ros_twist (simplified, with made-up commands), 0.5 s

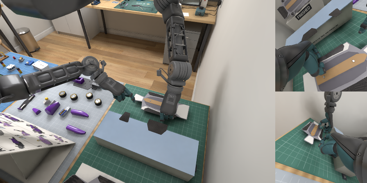R 209 -67 900, 19 -1 -98, 98 -9 19, 0, tips 33 78 95, 28 109 121, 6 40 64, -10 38 58. L 427 -56 882, 1 17 -99, -1 99 17, 10, tips 18 -30 106, 17 -66 109, 6 -43 74, -10 -40 66. Base. Camera 468 -461 1470, -27 62 -74, 92 38 -2

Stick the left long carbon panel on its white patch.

right_twist: {linear: {x: 0.000, y: 0.000, z: 0.000}, angular: {x: 0.00, y: 0.00, z: 0.00}}
right_gripper: {position: 0.000}
right_thumb: {thumb_x: 0.000, thumb_y: 0.000, thumb_z: 0.000}
right_index: {index_x: 0.000, index_y: 0.000, index_z: 0.000}
right_middle: {middle_x: 0.000, middle_y: 0.000, middle_z: 0.000}
right_ring: {ring_x: 0.000, ring_y: 0.000, ring_z: 0.000}
left_twist: {linear: {x: -0.001, y: 0.000, z: 0.002}, angular: {x: 0.00, y: -0.07, z: 0.00}}
left_gripper: {position: 0.000}
left_thumb: {thumb_x: 0.000, thumb_y: 0.000, thumb_z: 0.000}
left_index: {index_x: 0.002, index_y: 0.007, index_z: -0.004}
left_middle: {middle_x: 0.000, middle_y: 0.000, middle_z: 0.000}
left_ring: {ring_x: 0.000, ring_y: 0.000, ring_z: 0.000}
cmd_vel: {linear: {x: 0.000, y: 0.000}, angular: {z: 0.000}}
